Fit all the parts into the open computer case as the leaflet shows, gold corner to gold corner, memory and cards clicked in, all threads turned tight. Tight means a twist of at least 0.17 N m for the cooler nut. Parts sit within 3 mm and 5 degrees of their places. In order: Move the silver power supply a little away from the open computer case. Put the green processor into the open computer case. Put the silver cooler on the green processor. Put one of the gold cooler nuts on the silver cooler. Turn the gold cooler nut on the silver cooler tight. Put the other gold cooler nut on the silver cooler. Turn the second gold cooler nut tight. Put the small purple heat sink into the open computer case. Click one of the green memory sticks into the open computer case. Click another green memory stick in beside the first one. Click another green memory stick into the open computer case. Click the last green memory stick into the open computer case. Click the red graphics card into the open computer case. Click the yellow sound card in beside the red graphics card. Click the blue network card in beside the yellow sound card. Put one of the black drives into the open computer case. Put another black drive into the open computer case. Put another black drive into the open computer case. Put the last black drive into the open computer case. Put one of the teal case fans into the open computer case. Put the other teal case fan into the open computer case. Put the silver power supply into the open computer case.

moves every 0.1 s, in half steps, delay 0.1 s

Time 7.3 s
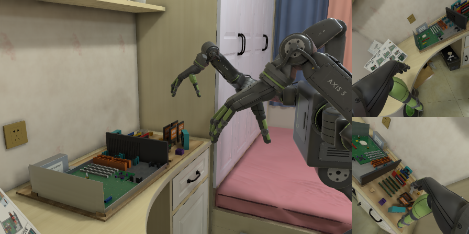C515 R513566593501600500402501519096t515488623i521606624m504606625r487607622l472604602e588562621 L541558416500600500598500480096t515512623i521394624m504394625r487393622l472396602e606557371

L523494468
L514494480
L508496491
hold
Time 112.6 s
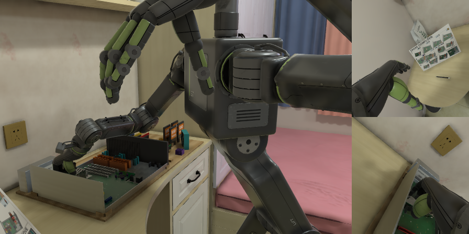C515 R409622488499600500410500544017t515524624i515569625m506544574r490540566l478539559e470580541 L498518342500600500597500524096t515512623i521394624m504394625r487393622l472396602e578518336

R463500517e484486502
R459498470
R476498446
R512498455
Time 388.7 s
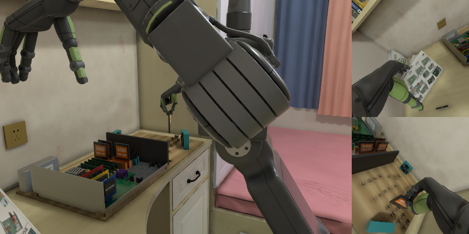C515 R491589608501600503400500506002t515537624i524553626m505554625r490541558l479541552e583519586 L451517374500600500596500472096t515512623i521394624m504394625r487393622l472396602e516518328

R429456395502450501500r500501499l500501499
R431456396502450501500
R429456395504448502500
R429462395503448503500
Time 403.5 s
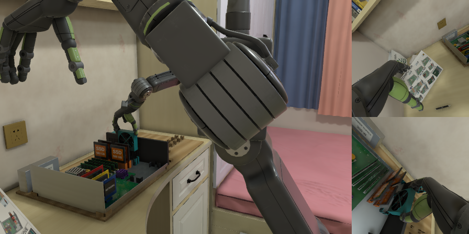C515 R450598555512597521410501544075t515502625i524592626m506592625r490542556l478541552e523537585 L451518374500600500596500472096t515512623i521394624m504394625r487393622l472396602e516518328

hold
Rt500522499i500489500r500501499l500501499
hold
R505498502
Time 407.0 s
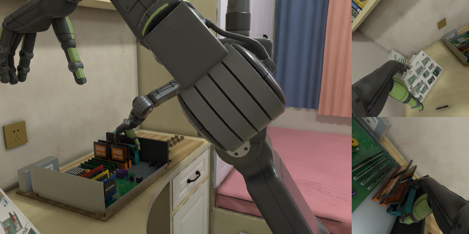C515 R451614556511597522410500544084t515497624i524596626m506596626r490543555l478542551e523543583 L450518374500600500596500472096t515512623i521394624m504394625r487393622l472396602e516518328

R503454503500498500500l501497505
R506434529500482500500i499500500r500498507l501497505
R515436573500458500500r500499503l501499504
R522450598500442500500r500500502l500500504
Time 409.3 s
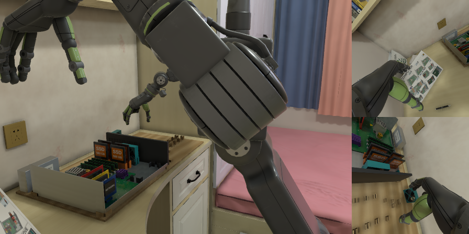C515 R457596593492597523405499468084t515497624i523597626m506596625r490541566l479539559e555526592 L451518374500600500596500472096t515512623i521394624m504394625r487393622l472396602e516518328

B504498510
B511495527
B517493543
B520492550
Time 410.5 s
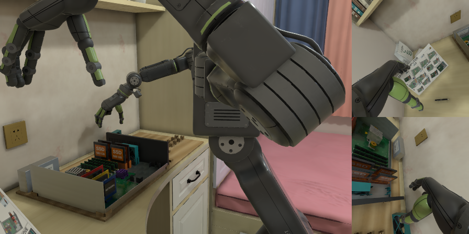C515 R428595582488597521412499452084t515497624i523597626m506596625r490541566l479539559e523526597 L459517364500600500599500489096t515512623i521394624m504394625r487393622l472396602e530518331

hold
hold
hold
R503498502500498500500t500498500i500502500m500502500
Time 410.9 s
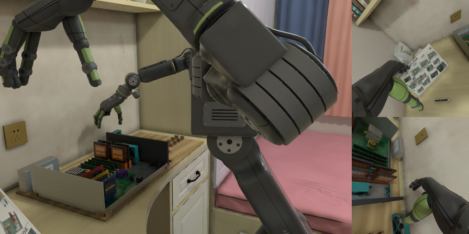C515 R427596582488597521412499452084t515497624i523597626m506596625r490541566l479539559e523526597 L457518365500600500599500489096t515512623i521394624m504394625r487393622l472396602e530518331

R503502517503486499500t500496500i500504500m500504500
R502506533507472497500
R501508549509462497500
R502510557511454498500
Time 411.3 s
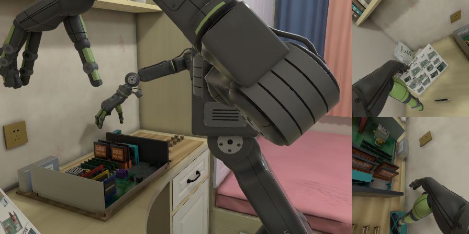C515 R427597587486597522420502440092t514493624i524601626m506600626r490541566l479539559e522526597 L458518365500600500599500489096t515512623i521394624m504394625r487393622l472396602e530518331

R504516561513448499500
R505520564513446502500
R503524560513450502500
R502526550512458503500
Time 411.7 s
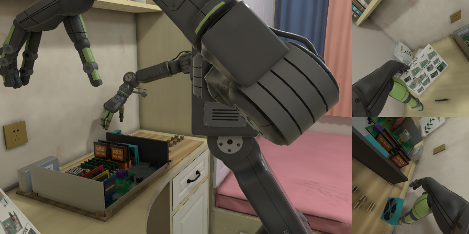C515 R427601601478595524448509415092t514493624i524601626m506600626r490541566l479539559e517529596 L458518365500600500599500489096t515512623i521394624m504394625r487393622l472396602e530518331

R502522536508470503500
R503514524506480502500
R502506511
R502500504502496501500
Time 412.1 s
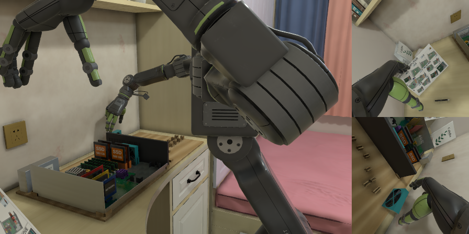C515 R427606608471593523467513407092t514493624i524601626m506600626r490541566l479539559e511533594 L457518365500600500599500489096t515512623i521394624m504394625r487393622l472396602e530518331

hold
hold
R501500498
R500516500501502498500
R500534500
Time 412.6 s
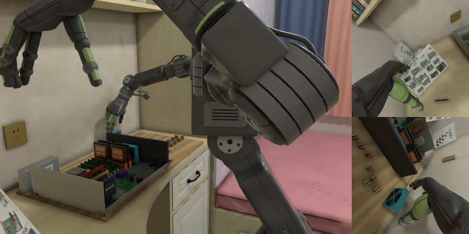C515 R427606608471593523468513406092t514493624i524601626m506600626r490541566l479539559e510534594 L458518365500600500599500489096t515512623i521394624m504394625r487393622l472396602e530518331

R501538498
R503534499
R502526501e490506493
R502516501
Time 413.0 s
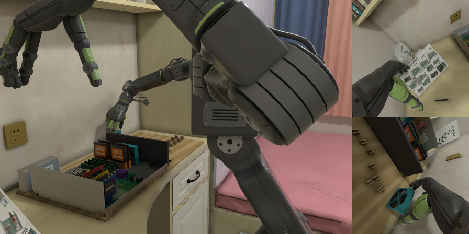C515 R427614608472593524467514407092t514493624i524601626m506600626r490541566l479539559e508538592 L457518365500600500599500489096t515512623i521394624m504394625r487393622l472396602e530518331

hold
R501500498
hold
hold
Rt501505500i500495500m500496500
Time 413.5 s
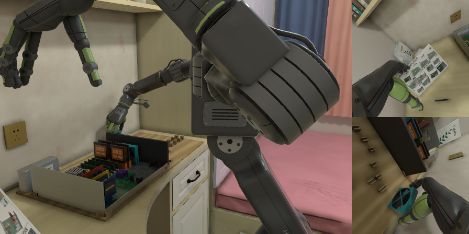C515 R427616609471593524467514407092t514493624i524601626m506600626r490541566l479539559e507538592 L458518365500600500599500489096t515512623i521394624m504394625r487393622l472396602e530518331

hold
Rm500495500
Rt500504500i500496500m500495500
Rt500504500i500496500m500495500
Rt500505500i500496500m500495500
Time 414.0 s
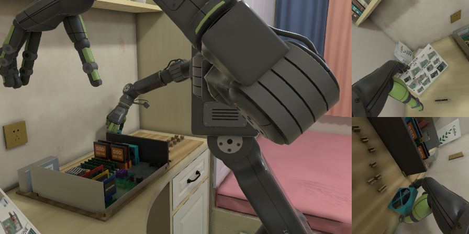C515 R427616609472593524467514407081t515499625i523595626m506595625r490541566l479539559e507538592 L458518365500600500599500489096t515512623i521394624m504394625r487393622l472396602e530518331

Rt500504500i500499500m500499500
Rt500512501i500496501m500495500r500500498l500500498
Rt500521501i500491501m500491499r500500497
Rt500523500i499489501m500489499l501500497
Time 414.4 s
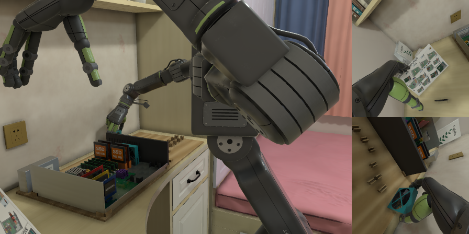C515 R427616609472593524467514407078t515500624i524594626m506593626r490541565l479539559e507538592 L458518365500600500599500489096t515512623i521394624m504394625r487393622l472396602e530518331

Ri499488501m500488499r500500497
R501496498r500500497l501501498
R501482498500502500500l500500498
R502458497r500500497l500500498
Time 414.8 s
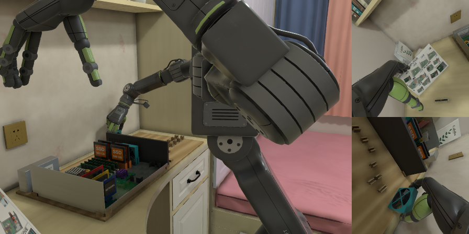C515 R427616609472593524467514407076t515502625i524593626m507593625r490540561l479539556e507538592 L458518365500600500599500489096t515512623i521394624m504394625r487393622l472396602e530518331

R502434487500516500500
R502416468500536500500t501522499i499488500r500501497l500501498
R505408453499550502500
R504412447497554501500
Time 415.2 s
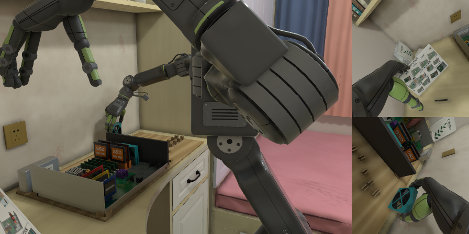C515 R427604605475593528454514412076t515502625i524593626m507593625r490541559l479540554e515531595 L457518365500600500599500489096t515512623i521394624m504394625r487393622l472396602e530518331

R503418446497556501500r499501499l500501498
R502434448497556501500
R502454448498558503500
R502468448498558503500t502521500r500501499
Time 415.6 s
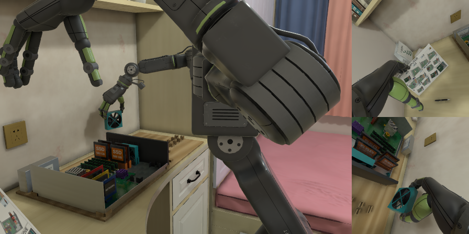C515 R428586594488593535423513438076t515502624i523593625m507593625r490542557l478541551e524524598 L458518365500600500599500489096t515512623i521394624m504394625r487393622l472396602e530518331

R502480448499560502500
R498488446499564502500
R499496441498568503500e448498491
R501504438499572504500e431496484
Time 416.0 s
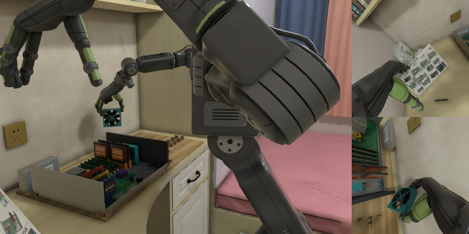C515 R429582583503593537403511479076t516502625i523593625m507592625r490543556l478541551e521524597 L458518365500600500599500489096t515512623i521394624m504394625r487393622l472396602e530518331

R500518440501574503500
R500538442501570503500
R500556457501552503500
R501566477500530500500
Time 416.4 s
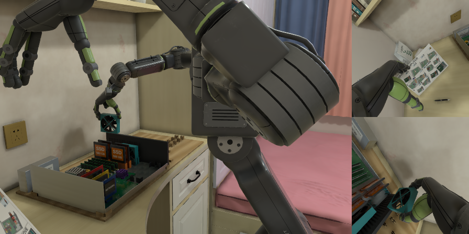C515 R430588568520593530407508536076t516502625i523593625m507592625r490543556l478541551e501527591 L457518365500600500599500489096t515512623i521394624m504394625r487393622l472396602e530518331

R504558491500512500500t500522500
R504540498
R504518501
R502504501
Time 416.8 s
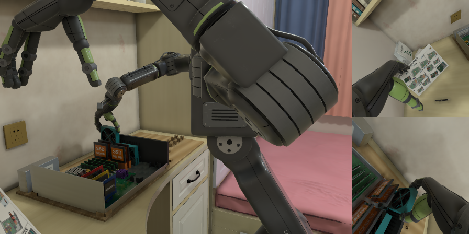C515 R430599566523593528411508544076t516502625i523593625m507592625r490543556l478541551e498531589 L457518365500600500599500489096t515512623i521394624m504394625r487393622l472396602e530518331

hold
hold
R499518502499500494500
R498536503500500490500
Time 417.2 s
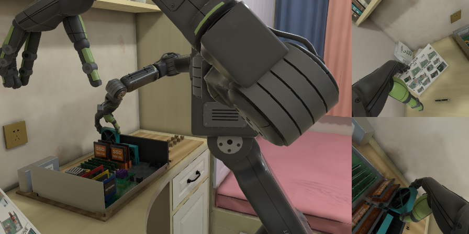C515 R430601566524593528411510544076t516502625i523593625m507592625r490543556l478541551e497531588 L458518365500600500599500489096t515512623i521394624m504394625r487393622l472396602e530518331

R499534504500500493500
R501518503
R503510499
R503506499
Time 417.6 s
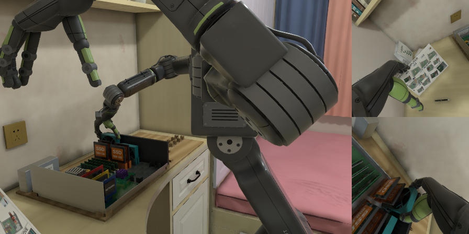C515 R430607566527592528411513544076t516502625i523593625m507592625r490543556l478541551e496534587 L457518365500600500599500489096t515512623i521394624m504394625r487393622l472396602e530518331

R502506501e497498498
R502506501e497498498
R498506503498500496500e495500497
R495508504496500492500e491498496
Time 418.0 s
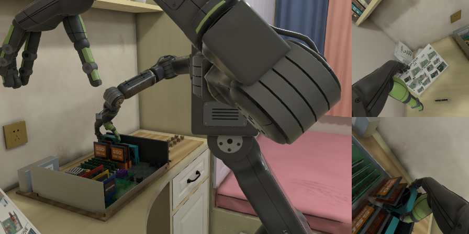C515 R430609566528592528411513544076t516502625i523593625m507592625r490543556l478541551e495534587 L457518365500600500599500489096t515512623i521394624m504394625r487393622l472396602e530518331

R496508502496500495500e492504494
R499510502498500496500e493504496
R501514503
R502516501
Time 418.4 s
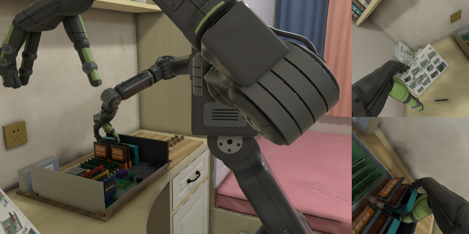C515 R429611567532591526412518544076t516502625i523593625m507592625r490543556l478541551e493534586 L457518365500600500599500489096t515512623i521394624m504394625r487393622l472396602e530518331

R503514499502500504500
R504512498503500507500
R506510499502500508500
R506508499503500507500
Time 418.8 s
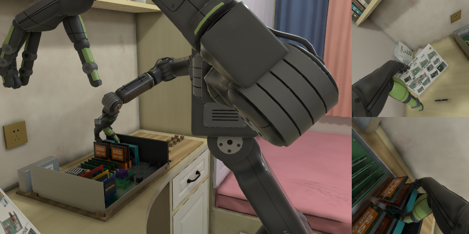C515 R429615566529592527411515544076t515502625i523593625m506592625r490543556l478541551e494536586 L458518365500600500599500489096t515512623i521394624m504394625r487393622l472396602e530518331

R503504499
hold
hold
R502500501t500511501i500494501m500494500
Rt500499500i500499500m500499500
